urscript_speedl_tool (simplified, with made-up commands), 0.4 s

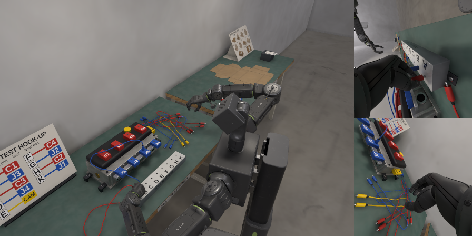R 102 900 1361, -24 95 22, -96 -26 7, 25, tips 12 20 104, 18 58 106, 3 58 106, -10 59 102, -23 60 92. L -205 1066 868, -51 61 60, -76 0 -65, 3, tips 13 -28 105, 13 -50 106, 6 -38 52, -8 -36 47, -18 -35 43. Base. Camera 1137, 0 58 82, 100 -1 0

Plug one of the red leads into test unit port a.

right: speedl(in_tool([-0.001, 0.000, 0.000, 0.00, 0.00, 0.00]), a=5)
right: rq_move(174)
right: set_thumb([0.000, 0.000, 0.000])
right: set_index([0.000, 0.000, 0.000])
right: set_middle([0.000, 0.000, 0.000])
right: set_ring([0.000, 0.000, 0.000])
right: set_little([0.000, 0.000, 0.000])
left: speedl(in_tool([0.005, -0.001, 0.005, 0.01, 0.00, -0.01]), a=5)
left: rq_move(255)
left: set_thumb([0.004, -0.018, -0.010])
left: set_index([0.005, 0.019, -0.010])
left: set_middle([0.000, 0.000, 0.000])
left: set_ring([0.000, 0.000, 0.000])
left: set_little([0.000, 0.000, 0.000])
set_base([0.000, 0.000, 0.000])
